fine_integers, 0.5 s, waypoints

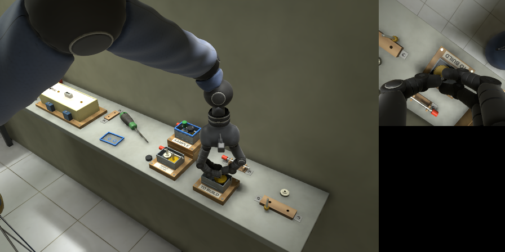R 590 -673 68, -8 -10 -99, -53 85 -4, 0, tips 0 -11 159, 15 9 161, -15 5 159. Base. Camera 0 -1021 758, 63 49 -60, 59 -81 -4
58999,-67261,6783,8303,-29177,1125,0,0,-1123,15870,1517,903,16064,-1517,486,15897,0,0,0

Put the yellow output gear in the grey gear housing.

58992,-67266,5611,8289,-29177,1132,0,0,-878,15804,1517,492,15831,-1517,508,15913,4,13,0
